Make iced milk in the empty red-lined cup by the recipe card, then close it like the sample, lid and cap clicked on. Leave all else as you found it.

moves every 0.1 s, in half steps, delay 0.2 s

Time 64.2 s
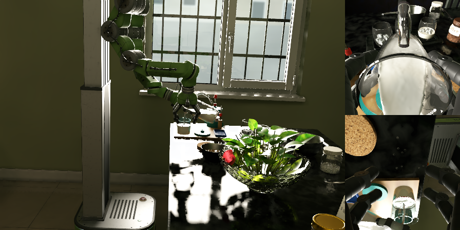C514 R523614688500596527400500500063t518461646i518539647m482539646r482461647e455548708 L539608725590533474472500404065t520542646i518461646m482460646r482543646e451560807

L500498500501500504500
L502502500503500513500
L504504501504500517500
L504502501506500518500
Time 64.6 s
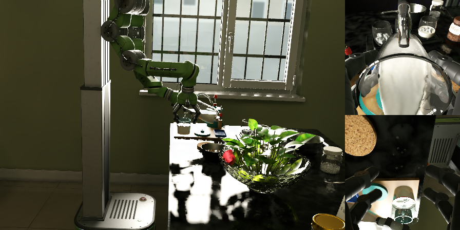C514 R523614688500596527400500500063t518461646i518539647m482539646r482461647e455548708 L539608725590536474472500404065t520542646i518461646m482460646r482543646e452560807

L502500500506500518500
L500496500503500513500
L498496500501500506500
hold
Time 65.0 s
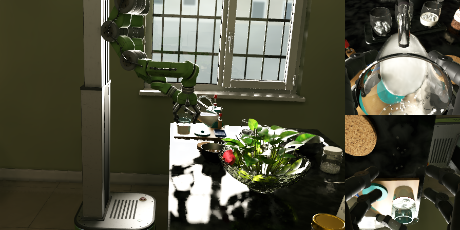C514 R523614688500596527400500500063t518461646i518539647m482539646r482461647e455548708 L540610725583551476472500404065t520542646i518461646m482460646r482543646e453558805

hold
hold
hold
hold
